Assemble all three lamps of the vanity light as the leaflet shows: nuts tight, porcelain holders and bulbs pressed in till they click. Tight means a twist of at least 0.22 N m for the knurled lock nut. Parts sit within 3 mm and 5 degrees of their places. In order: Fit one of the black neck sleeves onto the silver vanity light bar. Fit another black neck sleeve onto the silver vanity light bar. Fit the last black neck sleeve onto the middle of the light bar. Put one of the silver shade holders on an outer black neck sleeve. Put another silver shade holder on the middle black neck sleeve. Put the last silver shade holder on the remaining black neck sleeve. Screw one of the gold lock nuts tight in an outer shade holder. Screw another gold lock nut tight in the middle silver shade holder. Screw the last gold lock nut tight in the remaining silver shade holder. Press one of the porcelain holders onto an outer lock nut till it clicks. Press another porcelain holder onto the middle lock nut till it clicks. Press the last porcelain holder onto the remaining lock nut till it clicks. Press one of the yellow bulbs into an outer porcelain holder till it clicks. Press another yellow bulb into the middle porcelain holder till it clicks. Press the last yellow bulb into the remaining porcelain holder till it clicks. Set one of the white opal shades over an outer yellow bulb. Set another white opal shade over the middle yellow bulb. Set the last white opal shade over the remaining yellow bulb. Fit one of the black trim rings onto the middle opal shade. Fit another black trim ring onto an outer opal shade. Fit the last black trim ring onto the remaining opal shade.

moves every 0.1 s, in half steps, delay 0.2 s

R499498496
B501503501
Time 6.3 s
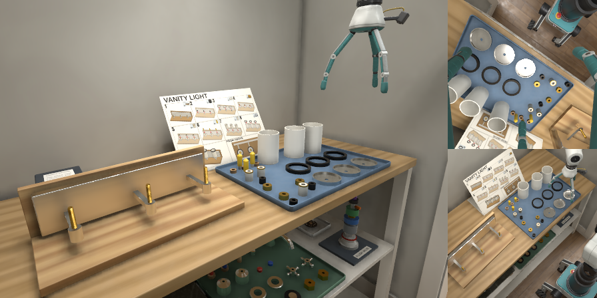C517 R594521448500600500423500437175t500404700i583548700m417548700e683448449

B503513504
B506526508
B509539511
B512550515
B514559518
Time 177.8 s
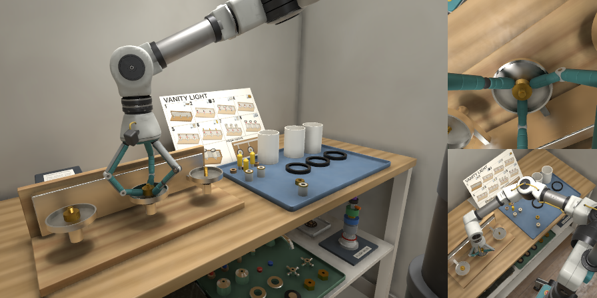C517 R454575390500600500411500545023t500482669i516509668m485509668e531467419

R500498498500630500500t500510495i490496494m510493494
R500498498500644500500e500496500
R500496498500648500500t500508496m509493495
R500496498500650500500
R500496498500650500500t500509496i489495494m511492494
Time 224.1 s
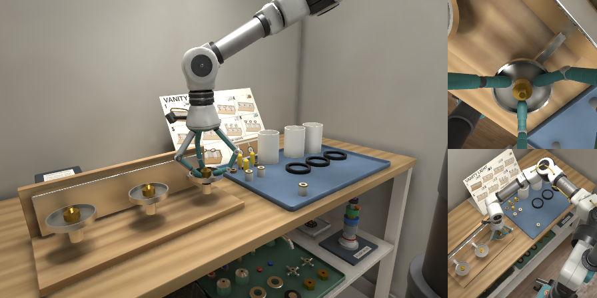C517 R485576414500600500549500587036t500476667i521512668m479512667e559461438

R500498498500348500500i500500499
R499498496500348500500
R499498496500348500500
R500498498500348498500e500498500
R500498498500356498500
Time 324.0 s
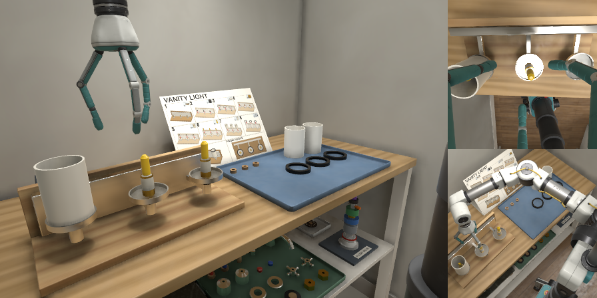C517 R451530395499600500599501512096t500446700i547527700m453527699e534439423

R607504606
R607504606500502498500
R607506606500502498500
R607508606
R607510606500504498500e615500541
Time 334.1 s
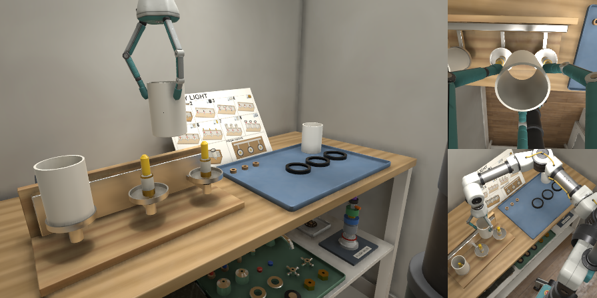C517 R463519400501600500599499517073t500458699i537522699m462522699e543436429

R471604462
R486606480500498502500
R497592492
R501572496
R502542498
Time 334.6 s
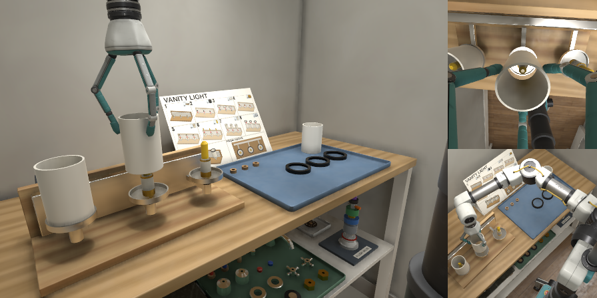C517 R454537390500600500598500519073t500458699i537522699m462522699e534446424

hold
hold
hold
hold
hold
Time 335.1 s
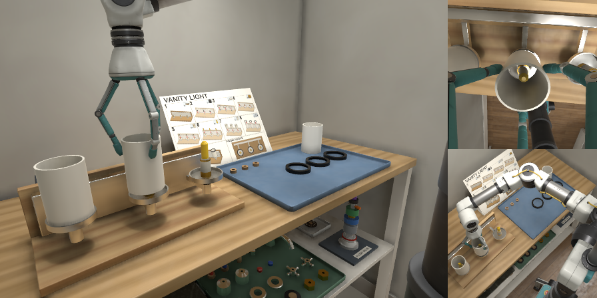C517 R454544390500600500598500520073t500458699i537522699m462522699e533449423

hold
R500498498
hold
R500500498
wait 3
R504498497
R506498497
R506500499
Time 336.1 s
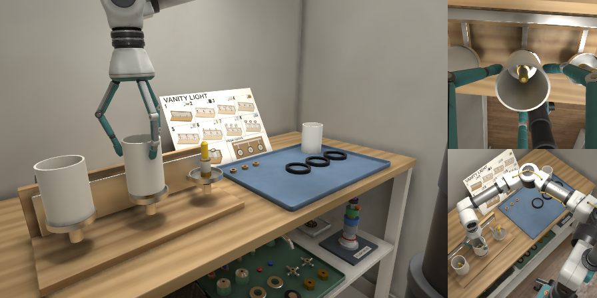C517 R454545390500600500598500520073t500458699i537522699m462522699e533449423

R504504499
R502510498
R502516498
hold
hold
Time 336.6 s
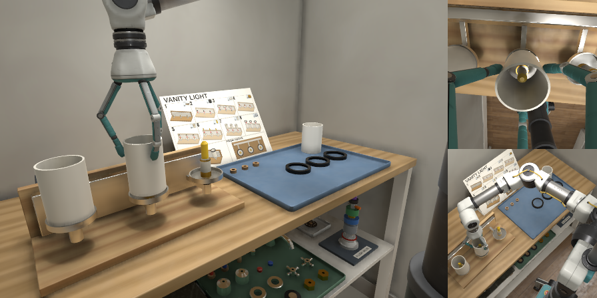C517 R454546390500600500598500520073t500458699i537522699m462522699e534450424

hold
hold
R499504496
R499508496
hold
hold
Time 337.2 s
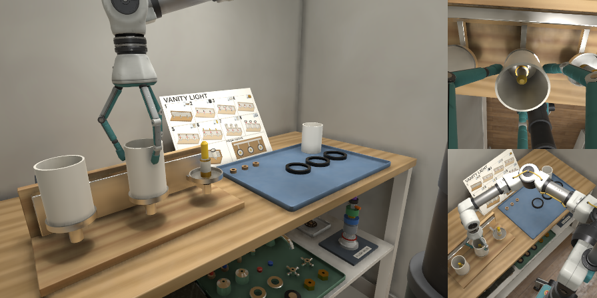C517 R454548390500600500598500520073t500458699i537522699m462522699e534451423

hold
Rt500509499i486492498m515493498
Rt500503500i495497500m505498500
Rt500499500i500501500m499500500
R502500498t500499500i501501500m499501500
Rt500499500i501501500m498501500
R502496498t500498500i502501500m498501500
R502478498t500494500i505503500m495503500
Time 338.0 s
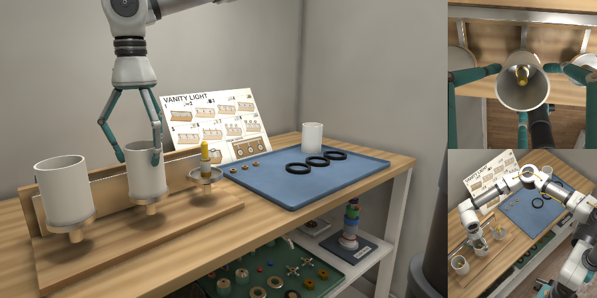C517 R454548390500600500598500520077t500455699i539523699m461523699e534451423

R501458496t500490500i507504500m493504500
R499438496t500492500i506503500
R502430500502502500500t500497500
R516436513502506500500m499500500
R536448532500512500500
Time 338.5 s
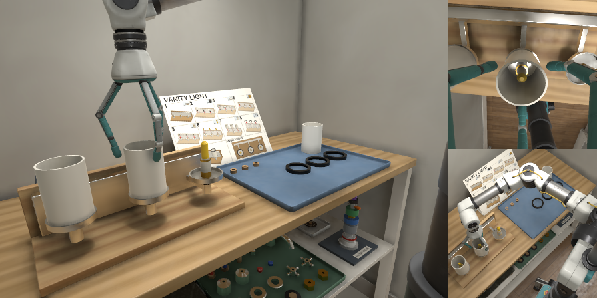C517 R455543390500600500598500520094t500446699i546527699m454527699e534448424

R561464559500516500500
R583474583500518500500
R598482599500516498500
R607490604500516498500
R609496605500514498500e617490555
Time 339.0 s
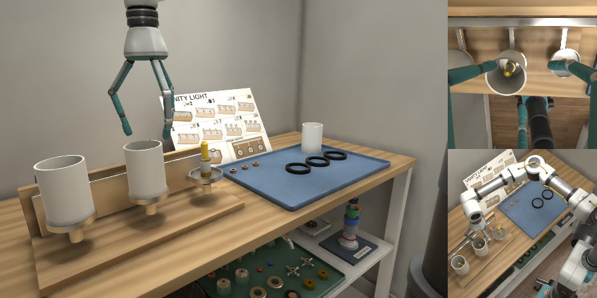C517 R463534400499600500599501511094t500446699i546527699m453527699e547443433

R609500605500514500500
R608500608500514500500
R607502606500514500500
R608504608500512498500
R608506608500512498500
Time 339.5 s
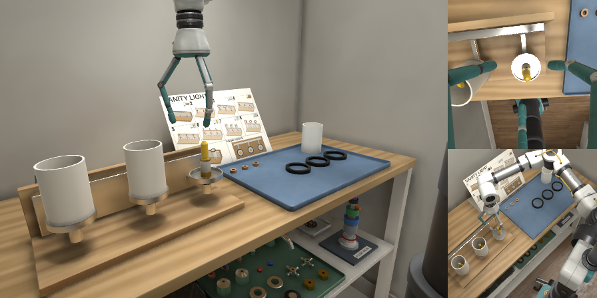C517 R484534421499600500600501502094t500446699i546527699m453527699e571441443

R609506607502512498500
R609508607502512498500e617506510
R609508605502512500500e612506505
R607510606500512500500e608508500
R608510608500512500500e599506495
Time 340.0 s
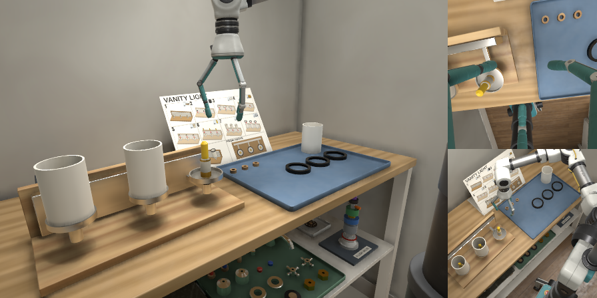C517 R505536442500600500600500494094t500446699i546527699m453527699e594443446

R609514607500512498500
R608512608502512500500
R607512606502512500500
R608512608502512500500
R609514607500510500500
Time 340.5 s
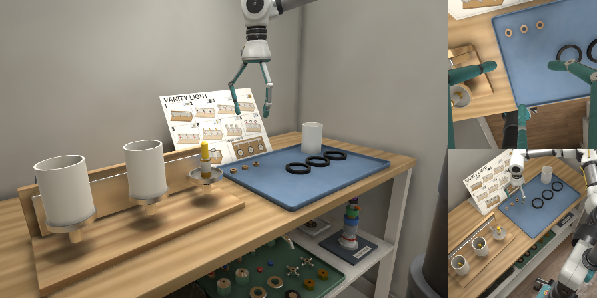C517 R526538463500600500599500486094t500446699i546527699m453527699e613445445

R609516607500512498500e555514489
R609516605500512500500e549512488
R607518606502512500500e539508491
R607520606502512500500
R607520606502512500500
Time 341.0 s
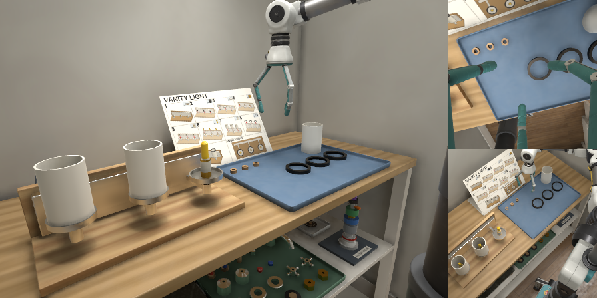C517 R547542484500600499598500478094t500446699i546527699m453527699e624447442

R608520608502512500500
R607522606502514500500
R607526606502514500500
R605528602502516500500
R600532599502516500500
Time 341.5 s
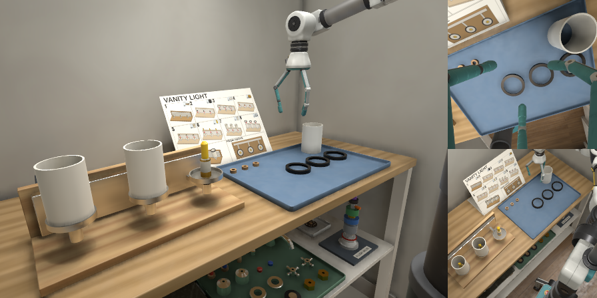C517 R567546505500600499595500470094t500446699i546527699m453527699e626450442

R587534585502516500500
R573536569502516500500
R550536544504512499500
R528534524504510499500
R514524508
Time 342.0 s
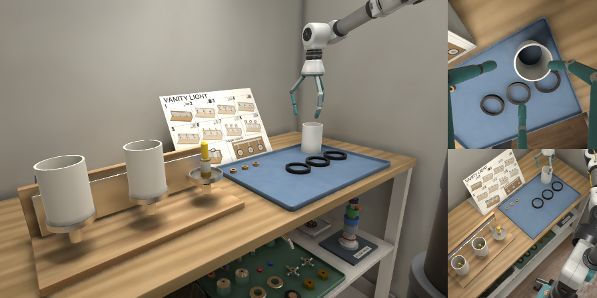C517 R585554523499600499592500460094t500446699i546527699m453527699e619457443

hold
hold
hold
hold
hold
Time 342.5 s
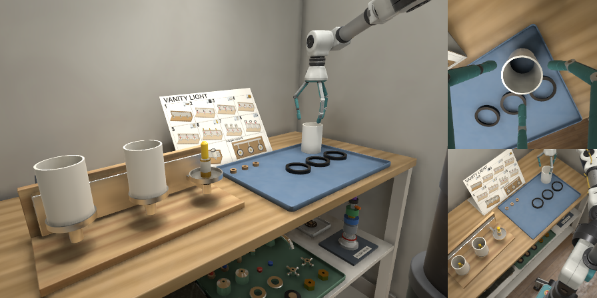C517 R587558526500600501590501457094t500446699i546527699m453527699e617459443

hold
hold
R501494492
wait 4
R499512492
R499528492500500498500
R499550492
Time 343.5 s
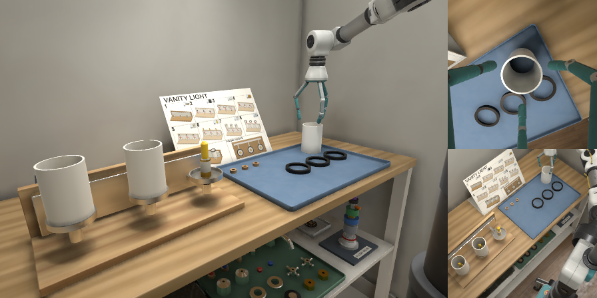C517 R587558526500600501590501457094t500446699i546527699m453527699e618459443

R499560494
R499558494500500500500
R501546494
R499528492
hold
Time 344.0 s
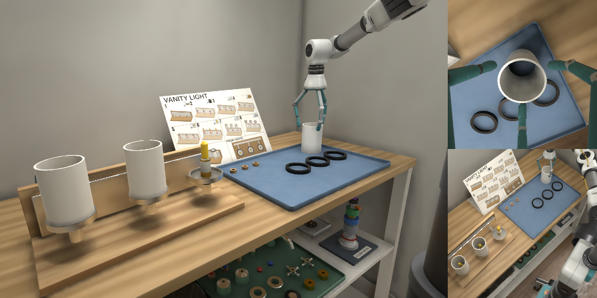C517 R587568526500600500590499457094t500446699i546527699m453527699e612466443

R499502492
hold
hold
hold
Rt500503500i498498500m503499500
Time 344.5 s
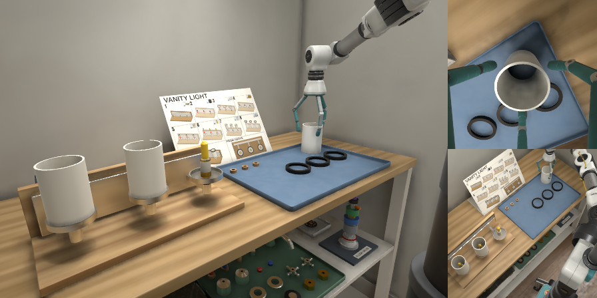C517 R587571526500600500590500457094t500446699i546527699m453527699e611467443

Rt500505500i496497500m504498500
Rt500505500m504498500
Rt500505500i495498500m504497500
Rt500505500i495498500m504497500
Rt500505500i495498500m504497500
Rt500505500i496497500m504498500
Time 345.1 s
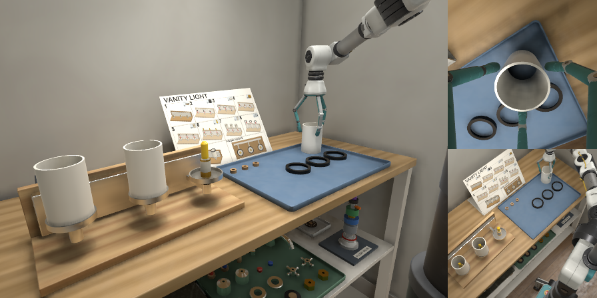C517 R587571526500600500590500457081t500454699i540523699m459524699e611467443

Rt500505500i500499500m504498500
Rt500499500m504498500
Rt500504499i493496499m506496499
Rt500510499i485492498m512492498
Rt500516498i479489497m517490497
R499492494m518490497
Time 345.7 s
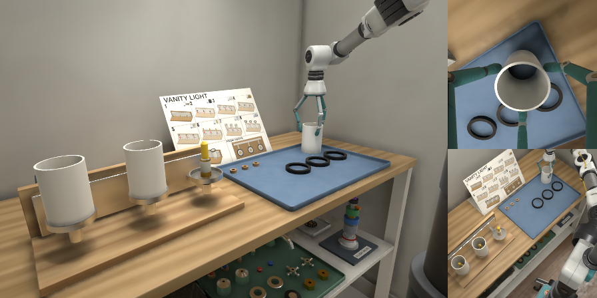C517 R587571526500600500590500457075t500456699i538522699m462521699e611467443

R499474492500498500500i482489497
R496452489
R486420476500494500500
R473396462500490500500e550430498
R454384443500486500500
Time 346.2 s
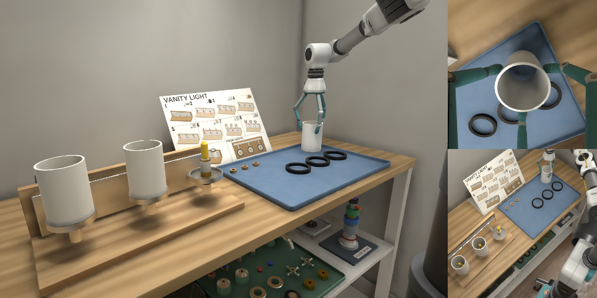C517 R587566525500600500591500458073t500458699i537522700m462521699e615463443

R439386425500484500500
R426394413498484500500
R421402406498486500500
R416410401498486500500
R412416397498486500500
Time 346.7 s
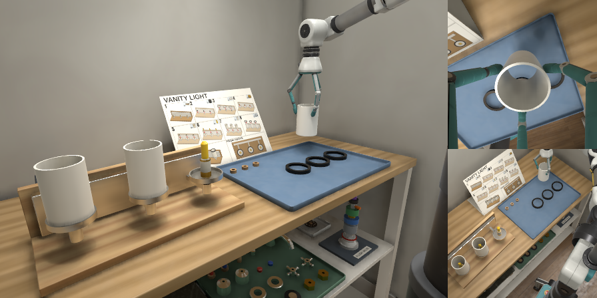C517 R575546513500600501594500467073t500458699i538522700m462521699e627450441

R409422396498486500500
R407428394498488500500
R407434392500488500500e487478504
R404438390500488500500e483476505
R404440390500486500500
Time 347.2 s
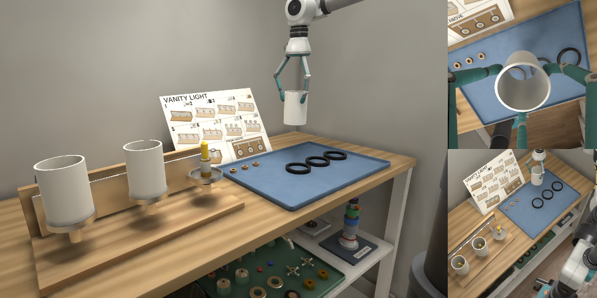C517 R558532493500600500597500475073t500458699i537522700m462521699e629445440

R404444389498486500500
R404448389498488500500
R402452387498488500500m519491497
R400456387498488500500e440480514
R399460385498486500500e433474513
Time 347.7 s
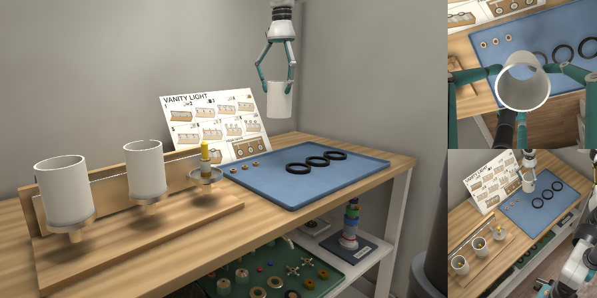C517 R539522473500600500599500484073t500458699i538522700m462522699e623441442

R399466385500486500500e425476513
R399470385500486500500e421480511
R399474385500486500500e410482509
R399480383498486500500
R399486383498486500500
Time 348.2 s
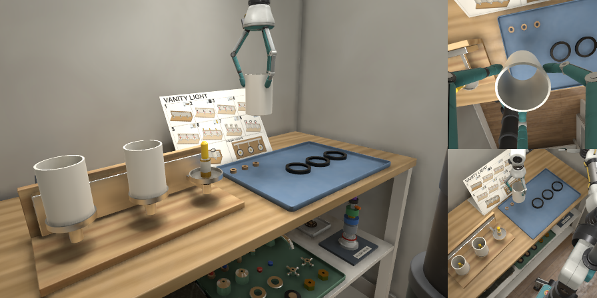C517 R519516452500600500600500493073t500458699i538522700m463522699e608436445

R399494381498486500500
R399504383500486500500
R399516385500484502500
R402534389500484502500e388506487
R409554396500482502500
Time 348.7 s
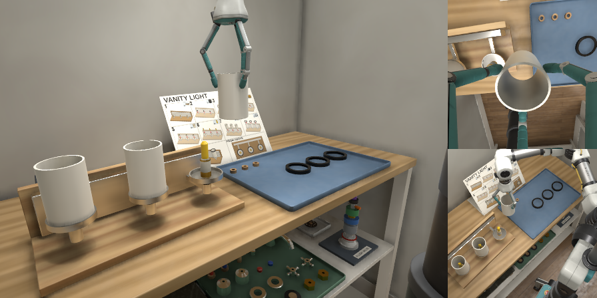C517 R500515430500600500600500502073t500458699i538522700m463522699e586434445

R424580411500484500500t500513498i481489496m518490497
R442602431500484500500
R464612455498488500500
R482608475498492502500
R496590489
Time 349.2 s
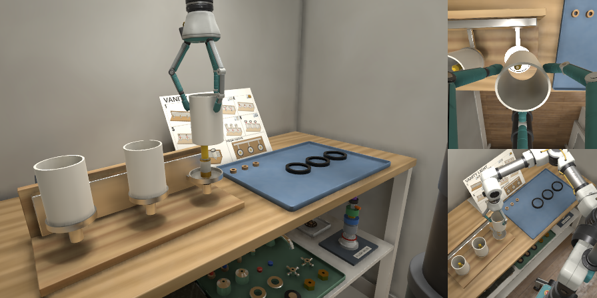C517 R485531414501600500599499513073t500458699i538522700m463522699e567440442

R501568494
R501542496
hold
hold
hold
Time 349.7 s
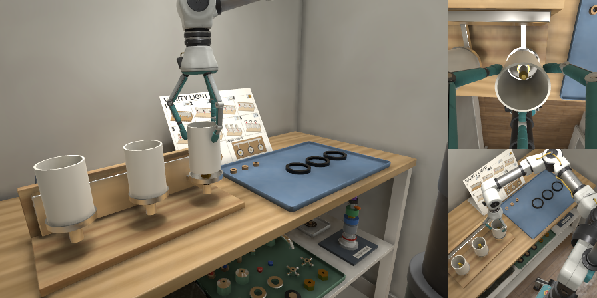C517 R485544413500600499599500515073t500458699i538522700m463522699e565447441

hold
R500496498502500500500
hold
Ri480490496
hold
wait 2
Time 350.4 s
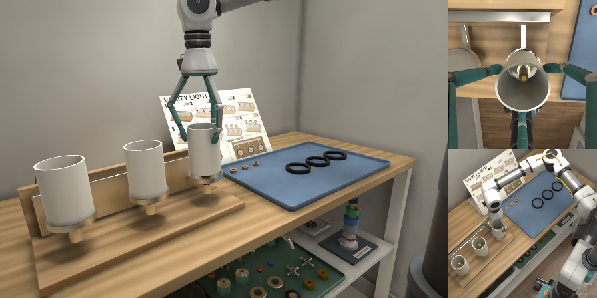C517 R484544413500600500599500515073t500458699i538523700m463522699e565447441

hold
hold
R500498498
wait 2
R502502500
R502504502
R502506502
R502506500
R502510498
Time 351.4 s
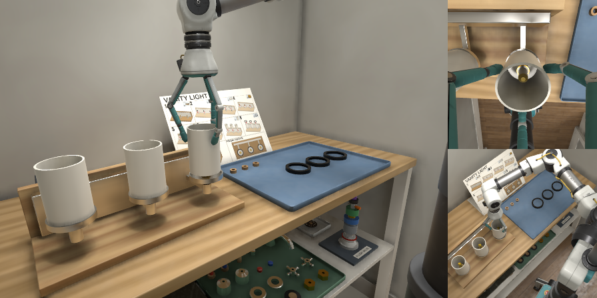C517 R485545414500600500599500515073t500458699i537523699m462522699e565447441

R501514496
R501512496
R500508498i482489496
R500502498
hold
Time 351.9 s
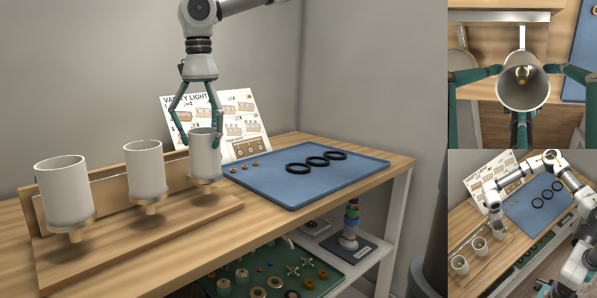C517 R485548414500600500599500515073t500458699i537523699m462522699e565449441

hold
R500502498
R500506498
hold
Ri482488496m520491496
R500502498
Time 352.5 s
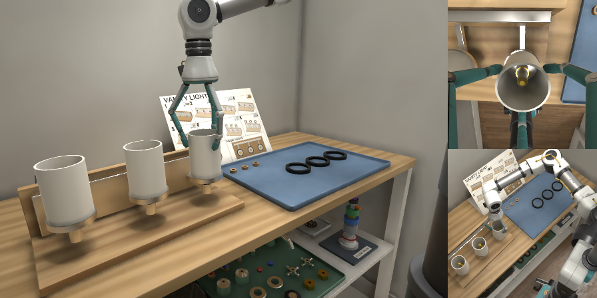C517 R485549414500600500599500515073t500458699i537523699m462522699e565449441

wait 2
Rt500506499i491494499m510496499
Rt500499500i500500501m500500501
Ri501500500m499500500
Rt500498500i501501500m499501500
Rt500498500i502501499m499501499
R501494496t500497500i502501500m499501500
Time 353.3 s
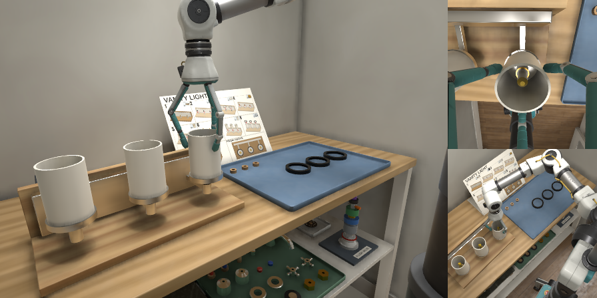C517 R485549414500600500599500515077t500456699i539523700m460523700e565449441

R501478496t500492500i507504500m493504500e502484502
R502456498t500489500i509504500m491505500
R506430501m493504500
R515410508
R537412524
